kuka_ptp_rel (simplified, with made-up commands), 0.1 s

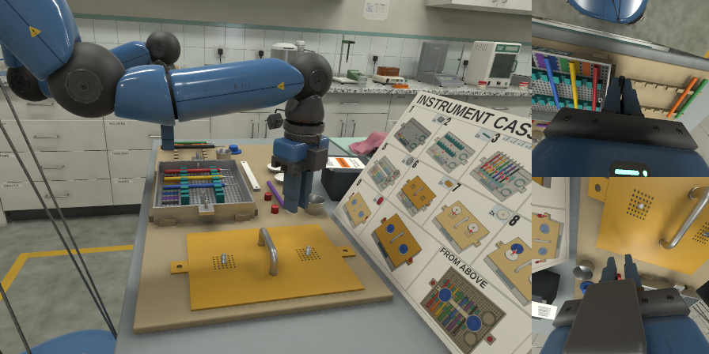R joints -4 28 71 0 -99 65, 598 -176 69, 0 0 -100, -87 -49 0, 18. L joints -14 -8 120 -1 -112 14, 367 145 85, 0 1 -100, 0 100 1, 9. Torso joints 782. Base. Camera 395 -731 355, 23 90 -38, 97 -23 6

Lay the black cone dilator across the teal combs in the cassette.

L: PTP_REL {A1 -3.69, A2 1.26, A3 -1.72, A4 0.00, A5 0.45, A6 3.70}
L: GRIP(0.0)
